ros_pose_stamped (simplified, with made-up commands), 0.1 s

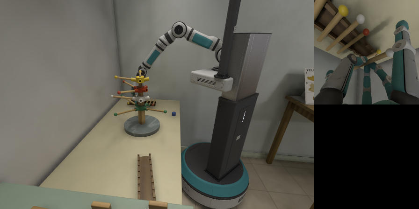R 598 437 94, 34 15 -93, 62 70 34, 7, tips 0 -10 145, 100 -33 140, 6 11 146, -6 11 146, -100 -33 140. Base. Camera -560 1008 576, 75 -52 -41, -57 -82 0
pose: {position: {x: 0.5984, y: 0.4374, z: 0.0941}, orientation: {x: 0.362, y: 0.913, z: 0.133, w: 0.134}}
gripper: {position: 0.0071}
thumb: {thumb_x: 0.0000, thumb_y: -0.0098, thumb_z: 0.1450}
index: {index_x: 0.0996, index_y: -0.0325, index_z: 0.1402}
middle: {middle_x: 0.0065, middle_y: 0.0108, middle_z: 0.1460}
ring: {ring_x: -0.0061, ring_y: 0.0107, ring_z: 0.1460}
little: {little_x: -0.1001, little_y: -0.0326, little_z: 0.1399}
base: {forward: 0.0000, left: 0.0000, turn_left: 0.000}

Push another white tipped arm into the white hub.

pose: {position: {x: 0.5507, y: 0.4275, z: 0.1310}, orientation: {x: 0.352, y: 0.915, z: 0.136, w: 0.142}}
gripper: {position: 0.0196}
thumb: {thumb_x: 0.0000, thumb_y: 0.0189, thumb_z: 0.1213}
index: {index_x: 0.0994, index_y: -0.0324, index_z: 0.1406}
middle: {middle_x: -0.0085, middle_y: -0.0152, middle_z: 0.1240}
ring: {ring_x: 0.0089, ring_y: -0.0153, ring_z: 0.1240}
little: {little_x: -0.0998, little_y: -0.0326, little_z: 0.1403}
base: {forward: 0.0000, left: 0.0001, turn_left: 0.000}
